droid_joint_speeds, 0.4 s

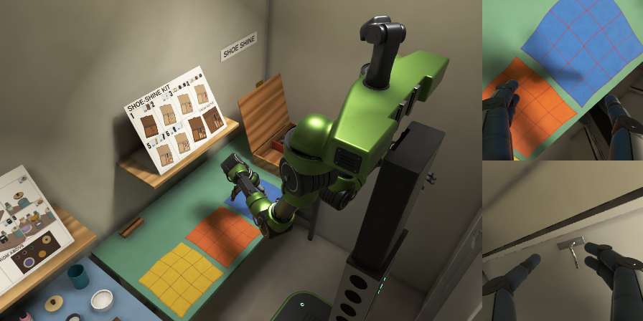R joints 99 -26 126 -29 -77 83, -141 -488 1092, -94 -16 -29, -32 27 91, 66, tips 0 -42 145, 12 41 147, -12 41 146. L joints -26 15 80 41 -104 69, 474 -55 967, 8 -12 -99, -77 -63 1, 126, tips 0 75 145, 12 -74 147, -12 -74 147. Torso joints 808. Base. Camera -245 927 2240, 46 -60 -66, -79 -62 0

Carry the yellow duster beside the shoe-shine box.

[0.03, -0.05, 0.05, 0.02, 0.03, -0.02, 0.48, 0.000, 0.000, 0.000, 0.000, 0.000, 0.000, 0.000, 0.000, 0.000, 0.03, -0.03, 0.05, 0.01, -0.02, -0.02, 0.00, 0.000, 0.000, 0.000, 0.000, 0.000, 0.000, 0.000, 0.000, 0.000, 0.000, 0.003, 0.138, -0.002]
